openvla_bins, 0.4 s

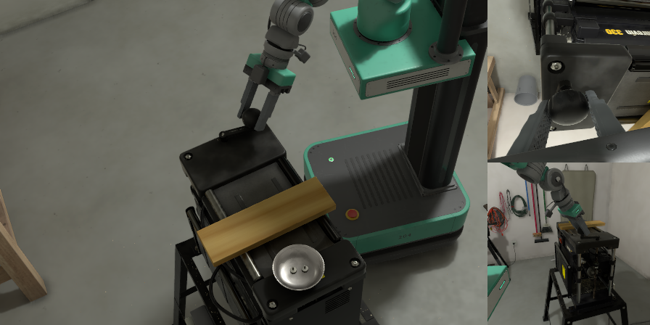R 19 -102 1508, -33 84 43, 69 53 -50, 48. Camera 2204, -10 -61 -79

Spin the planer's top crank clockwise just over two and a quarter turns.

99 172 97 128 128 128 87
